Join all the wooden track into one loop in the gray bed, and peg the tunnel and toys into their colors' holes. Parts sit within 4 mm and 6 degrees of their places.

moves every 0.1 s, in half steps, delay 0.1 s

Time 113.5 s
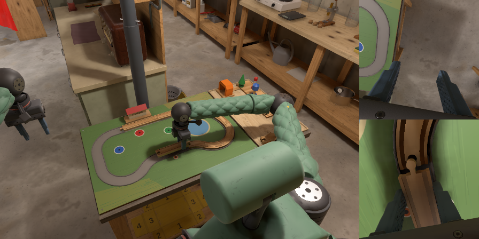C543 R498732453500600500542500409039e621691481 L374653397500600500410500457054e362634276

R506498502
hold
hold
hold
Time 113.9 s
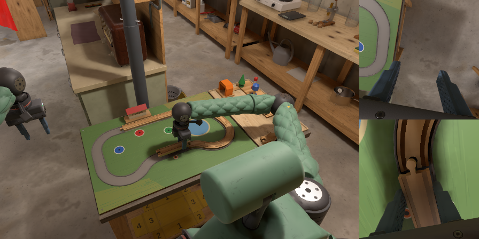C543 R499732454500600500542500409039e621691480 L375653397500600500410500457054e362633276

R501502496
R501504496
R503506497 L504496499
R502508499
R502512499
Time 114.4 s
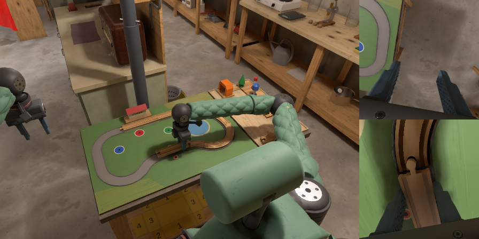C543 R499733453500600500542500409039e621692480 L375653397500600500410500457054e362633276

R502512499
R502512499
R502510501
R502506501
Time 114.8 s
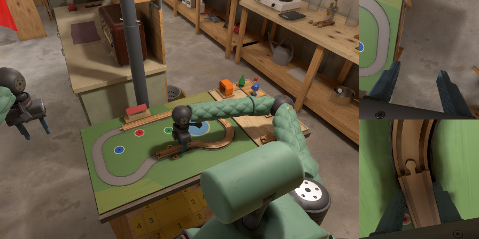C543 R499736453500600500542500409039e621693480 L375653397500600500410500457054e362633276

hold
L502496499
hold
R502502499500502500515
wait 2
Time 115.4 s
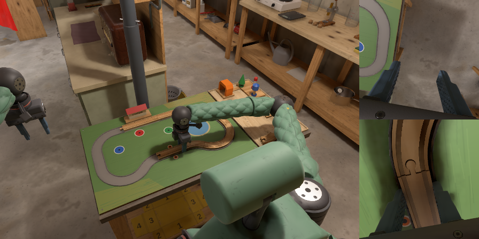C543 R499737453500600500542500409039e621694480 L375653397500600500410500457054e362633276

hold
R501500502
R501496502
R501490502
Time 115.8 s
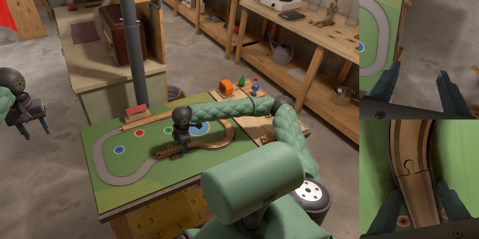C543 R499737453500600500542500409053e621694480 L375653397500600500410500457054e362633276

R504472499
R511456499e504478501
R529444500e523472499
R551438505e542472493
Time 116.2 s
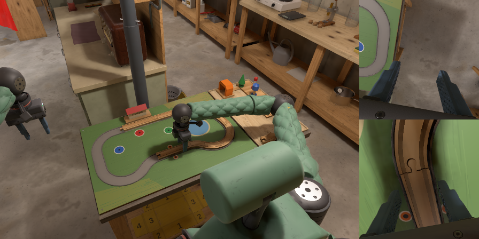C543 R500732453500600500541500409054e622691480 L375653397500600500410500457054e362633276

R581440509e575478485
R604442514e604478474
R623458513e620484462
R631476514e631492451
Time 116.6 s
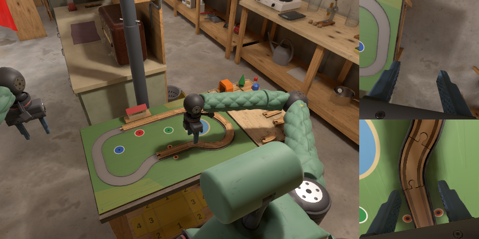C543 R515720455500600500542500409054e638685477 L375653397500600500410500457054e362633276

R629488515
R631494516
R629498515
R629498515500502500500
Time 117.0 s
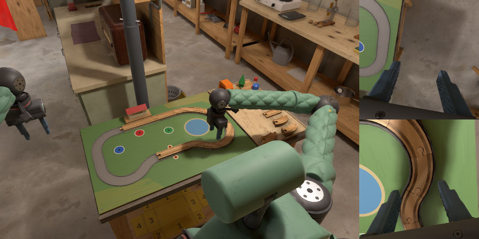C543 R542717458500600500542500409054e667683464 L375653397500600500410500457054e362633276

R627498515
R631498516
R629498515
R627502515
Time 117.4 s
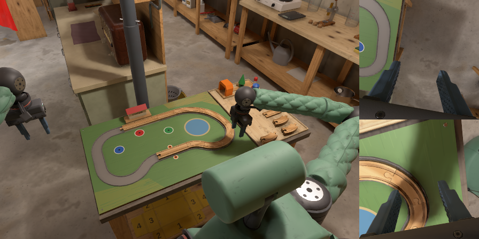C543 R570717461499600500541500409054e693683442 L375653397500600500410500457054e362633276

R627508515
R619516514501502498500
R605528512
R581536509
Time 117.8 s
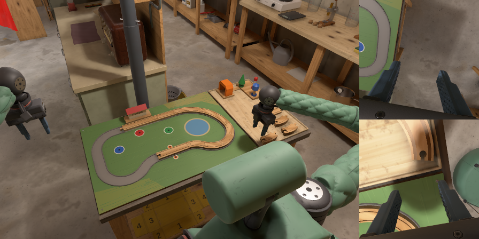C543 R597719464499600500540500408054e713681417 L375653397500600500410500457054e362633276

R548538506e522502461
R522534502e508506486
R508524500e502506501
R502508499e498502506
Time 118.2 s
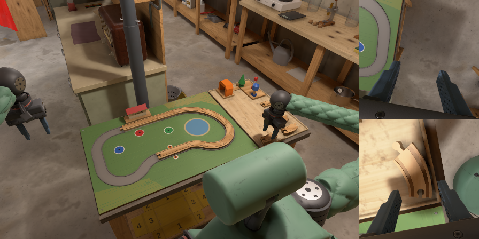C543 R609727466500600500540500408054e719680406 L375653397500600500410500457054e362634277

hold
R499498498
hold
hold
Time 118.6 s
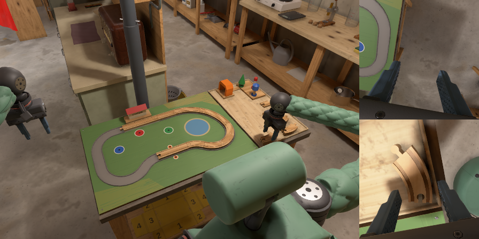C543 R609729466500600500540500408054e720680405 L375653397500600500410500457054e362633277

hold
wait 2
R499496498
hold
R499498498
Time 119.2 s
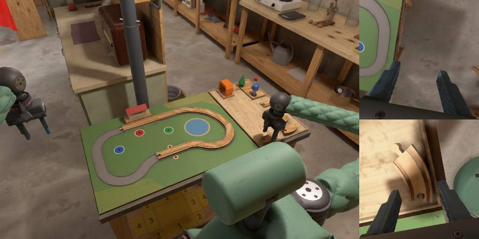C543 R609729466500600500540500408054e719680405 L375653397500600500410500457054e362633277

hold
hold
R500510500 L504498499501500498500
R500524500 L510498501501500496500
R500530500 L524498505505496489500
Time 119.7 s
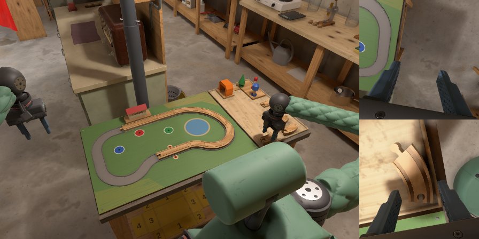C543 R609731466500600500540500408054e719680406 L376653397501600500410501457054e362633277

R501526498 L536496511509494484500
R501516498 L552496515511492476500e498500506
R501506498500500500471 L561496518512492472500e498502506
L565496519513490470500e496508505
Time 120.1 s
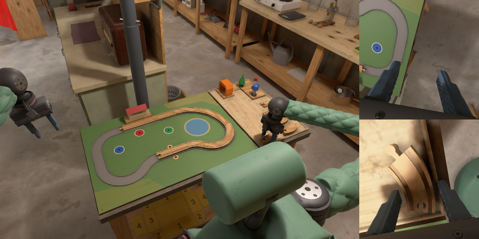C543 R609736466500600500540500408054e719680405 L384653401514599507413516453054e362634277

L567496522513490469500
L567496522512490468500e489526509
L565496521512492468503e488530513
L565494521512492468500
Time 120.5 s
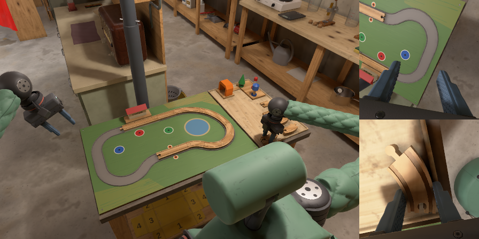C543 R609736466500600500540500408039e719680406 L399652405535592517423538450054e360638277

L565492521510492467500
L567492520510492467500
R501496498 L565494519510492467500
R500492500 L565494521510492467500e496510505
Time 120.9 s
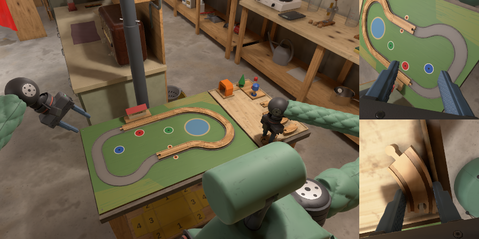C543 R609736466500600500540500408039e719680406 L413651410554581525437558449057e359643278

R498486499 L565492521508492467500e496508505
R499470498 L565490519508492467500e495510509
R493452496499504502500 L563492519508494467500e495512511
R473440492496512507500 L563492519508494467500
